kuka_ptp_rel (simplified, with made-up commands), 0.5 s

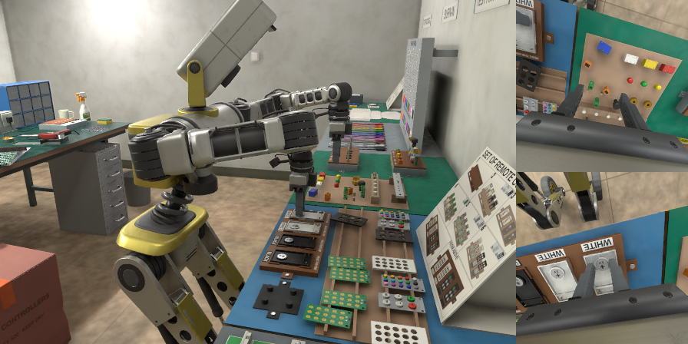R joints 100 -19 -104 88 -80 73 -80, 272 165 835, 0 0 -100, -7 100 0, 27. L joints 87 86 -73 117 96 -103 37, 341 385 944, 0 0 -100, -8 100 0, 63. Torso joints 329. Base. Camera 518 -908 1300, -32 90 -30, 94 33 -1

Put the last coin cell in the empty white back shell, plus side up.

R: PTP_REL {A1 -0.39, A2 -0.14, A3 -0.47, A4 -0.11, A5 -0.34, A6 -0.38, A7 0.05}
R: GRIP(12.8)
